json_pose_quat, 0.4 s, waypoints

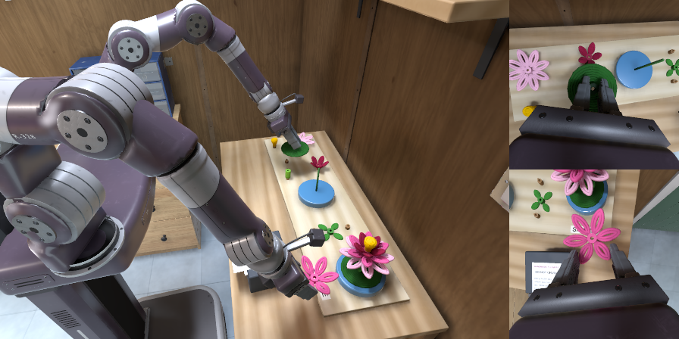R 450 -264 131, 47 10 -87, 21 -98 0, 57. L 597 217 141, 50 -17 -85, -33 -94 -1, 19. Base. Camera 314 -562 699, 13 76 -63, 98 -21 -5
{"right": {"position": [0.450, -0.264, 0.131], "rotation": [0.026, -0.963, -0.101, -0.249], "gripper": 0.057}, "left": {"position": [0.597, 0.217, 0.141], "rotation": [0.042, 0.947, -0.163, 0.272], "gripper": 0.019}, "base": [0.000, 0.000, 0.000]}

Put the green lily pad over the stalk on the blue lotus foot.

{"right": {"position": [0.450, -0.265, 0.131], "gripper": 0.051}, "left": {"position": [0.609, 0.145, 0.189], "rotation": [0.062, 0.935, -0.219, 0.271], "gripper": 0.012}}
